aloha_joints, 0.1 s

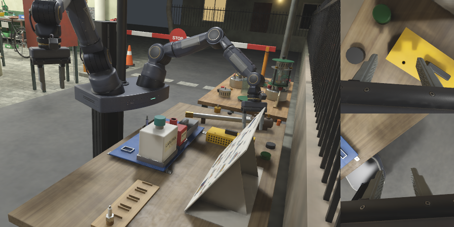R joints 38 11 -3 82 -15 73 -28, 351 -539 336, 0 0 -100, -17 -99 0, 48. L joints 14 62 5 59 -11 46 -52, 669 260 102, 23 -23 -95, -69 -72 1, 70. Torso joints 580. Base. Camera 1231 -898 592, -65 68 -35, 70 71 7
[0.250, 1.078, 0.094, 1.023, -0.194, 0.797, -0.903, 0.63, 0.661, 0.199, -0.055, 1.434, -0.259, 1.282, -0.495, 0.43, 0.580, 0.000, 0.000, 0.000]

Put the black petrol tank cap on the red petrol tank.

[0.216, 1.155, -0.060, 0.918, -0.126, 0.658, -0.502, 0.63, 0.660, 0.199, -0.055, 1.433, -0.259, 1.282, -0.495, 0.43, 0.580, 0.000, 0.000, 0.000]
